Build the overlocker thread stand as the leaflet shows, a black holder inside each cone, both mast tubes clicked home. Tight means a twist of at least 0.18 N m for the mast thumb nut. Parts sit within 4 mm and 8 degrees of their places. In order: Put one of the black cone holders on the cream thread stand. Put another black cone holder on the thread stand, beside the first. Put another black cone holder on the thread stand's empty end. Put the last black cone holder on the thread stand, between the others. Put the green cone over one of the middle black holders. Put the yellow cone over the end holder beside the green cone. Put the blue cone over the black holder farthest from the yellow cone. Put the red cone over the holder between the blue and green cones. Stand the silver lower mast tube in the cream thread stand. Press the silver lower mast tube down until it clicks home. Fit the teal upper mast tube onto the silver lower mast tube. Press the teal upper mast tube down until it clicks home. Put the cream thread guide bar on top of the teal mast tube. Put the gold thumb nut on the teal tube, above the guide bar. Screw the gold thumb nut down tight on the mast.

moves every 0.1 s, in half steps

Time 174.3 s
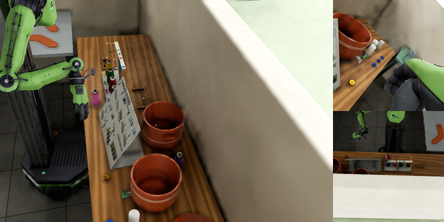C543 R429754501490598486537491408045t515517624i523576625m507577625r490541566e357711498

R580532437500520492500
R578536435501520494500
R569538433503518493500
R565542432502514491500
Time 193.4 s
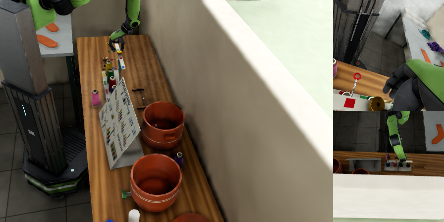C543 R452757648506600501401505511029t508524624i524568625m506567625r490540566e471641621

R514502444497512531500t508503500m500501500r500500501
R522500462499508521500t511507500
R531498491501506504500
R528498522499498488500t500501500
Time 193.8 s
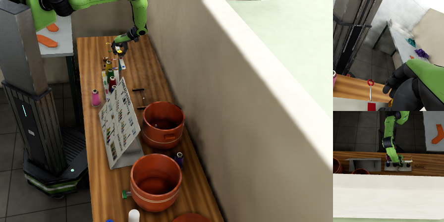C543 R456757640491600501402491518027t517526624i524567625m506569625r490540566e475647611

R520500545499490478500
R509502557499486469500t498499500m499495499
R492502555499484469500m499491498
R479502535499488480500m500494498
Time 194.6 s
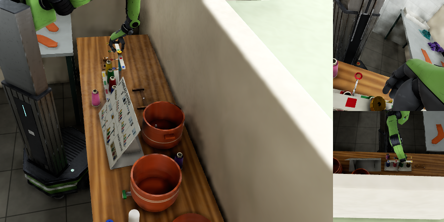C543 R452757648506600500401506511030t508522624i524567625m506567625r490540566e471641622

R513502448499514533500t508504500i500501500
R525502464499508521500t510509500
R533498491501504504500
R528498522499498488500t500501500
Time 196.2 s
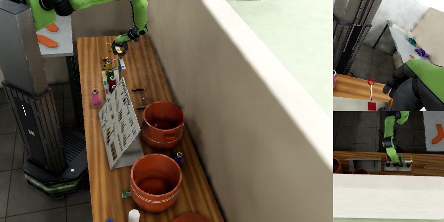C543 R456757640491600501402491518027t517526624i524568625m506568625r490540566e475646612

R518500545499490478500
R509502557498484472500t498499500
R494504557498482472500m499491498
R480504537499486480500i498494499m499493498
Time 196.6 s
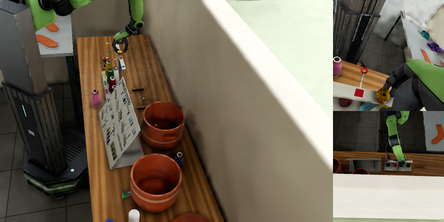C543 R457757650509600499401509507030t515526624i525573626m506568625r490540566e470641626

R467502509i498493499m500499500
R468498476504508507500
R480498455505518521500i501500500
R500500447501518531500t501500500i501501500m500501500
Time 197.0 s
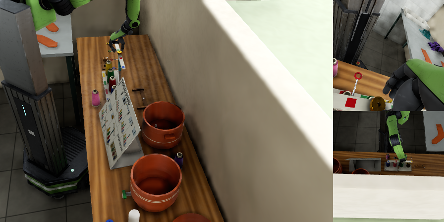C543 R452757649509600500401509509028t511524624i523567625m506567625r490540566e471641622

R515502447497514533500t508504500
R525502464499508521500t511508500
R531500491501504504500
R526498523499498488500t500501500
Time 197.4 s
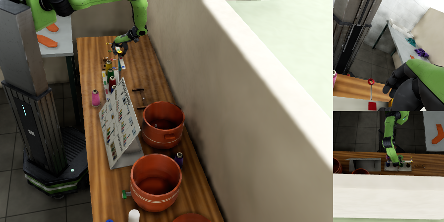C543 R456757640491600501402491518027t517526624i524568625m506569625r490540566e475647611

R520498543499492478500
R517500537500492482500t498499500
Rm499490498
Ri498495499m499490498
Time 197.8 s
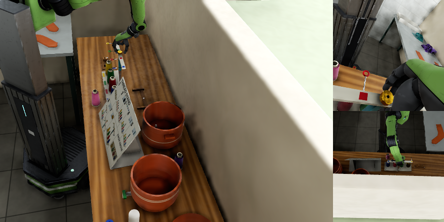C543 R458757646500600500401500513032t515526624i525573626m507574627r490540566e473644618

Ri498493499m499490498
Ri497491499m500489497
R510502508501500496500i498490498
R504504526501492485500i498489498m500488496
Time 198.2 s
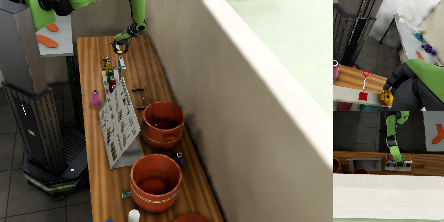C543 R458757646501600500401501513032t515526624i525573626m506572627r490540566e473644619

R497504540499486478500i498488498m500488496
R497502533498488482500i497487498m500492497
Ri498488498m500503501
Ri499492498m500507502
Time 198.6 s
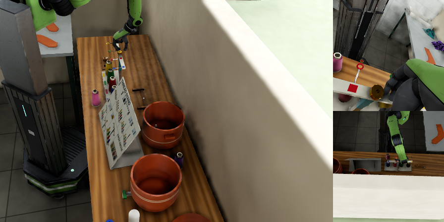C543 R457757652512599499401512505021t515526624i522563625m506561623r490540566e469640628

Rm500507502
R497500497i500500499
R482500500502498498500i501500500
R466502495i501502500
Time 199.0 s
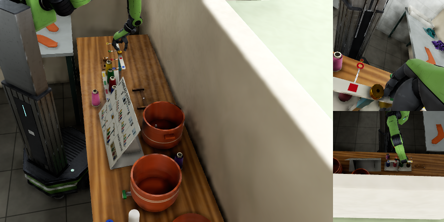C543 R456757652512599500401512505024t515526624i522561624m506568625r490540566e468640628

R468500475502506508500i501504501
R480498457503516522500i501505501
R499500449501518531500i501504501
R515502447497514531500t508504500
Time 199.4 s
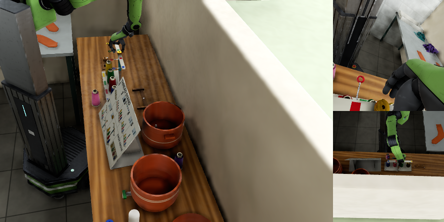C543 R452757645500600501401500514033t507519624i524566625m506568625r490540566e473643618

R525502464499510521500t510509500
R531500491501506504500
R528500522500498490500t500501500
R521500547499488478500
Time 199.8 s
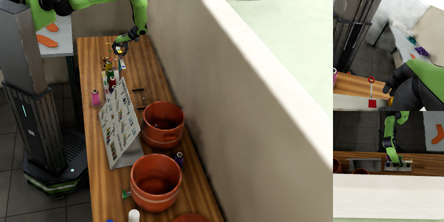C543 R457757641494600501402494517028t517527624i524567625m507572626r490540566e475646613

R507502560497482470500
R492502555497482470500t499499500m499490499
R479502535499486480500i498494499m500493499
R469500509i498493499m500499500
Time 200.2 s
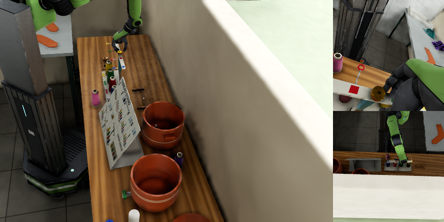C543 R456757652513599499401513504027t515526624i524569625m506566625r490540566e468640629

R470500476502508508500i499498500
R480500455503518522500m500502500
R498500447503518530500i500501500
R513502448499514533500t508504500
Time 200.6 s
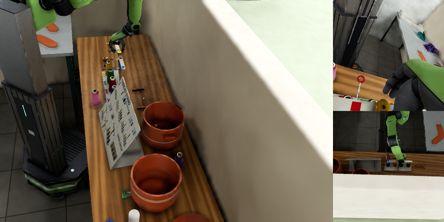C543 R452757645500600501401500513034t507519624i523567625m506568625r490540566e473643618

R525502464499510521500t510509500
R533498491501506504500
R528496522501498487500t500501500
R518500545499490476500
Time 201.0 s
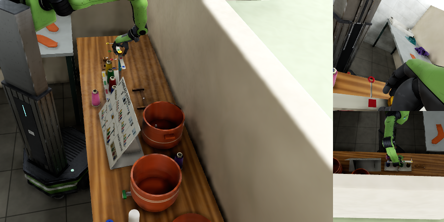C543 R457757641494600501402494517028t516527624i523568625m507573626r490540566e475646613

R507502558498482472500m499494499
R492504557498480472500t499499500m499490498
R480504537499486480500m499493498
R469500509500494492500i499493499m500499500
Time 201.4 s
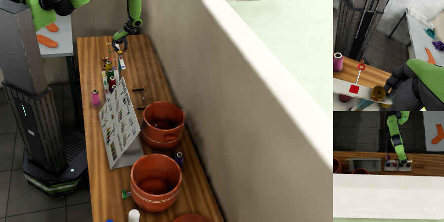C543 R456758652513599499401513504027t515526624i524569625m506566625r490540566e468640629

R470498476502506508500i500498500m500502501
R480498455503518522500
R498500447503520530500i500501500m500501500
R513502448499516531500t508504500
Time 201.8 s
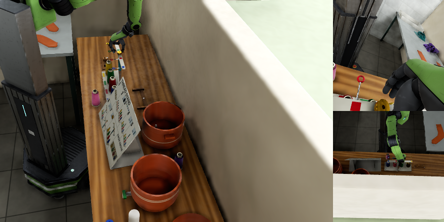C543 R452757645500600501401500514034t507519625i524567625m506568626r490540566e473643618

R525502464499510521500t511509500
R533500491501504504500t504505499
R528500522499496488500t500501500
R519500547499490478500
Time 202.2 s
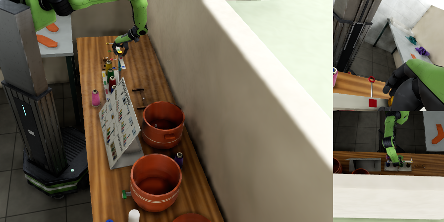C543 R457758641494600501402494517028t517527624i523568625m507572626r490540566e475646613

R507500560500484471500
R494502557498480472500t499499500m499491498
R479502535498484480500m500494499
R467502509i499493499m500499500
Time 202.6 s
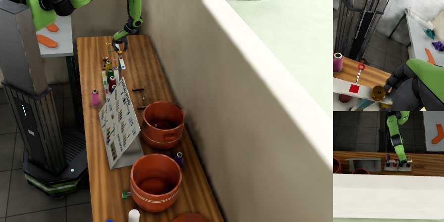C543 R456758652512599499401512504027t515526624i524569625m506567625r490540566e468640629

R468498476503508505500i500498500m500501500
R479498453504518520500
R500500447503520530500i500501500
R515502447499516533500t507505500
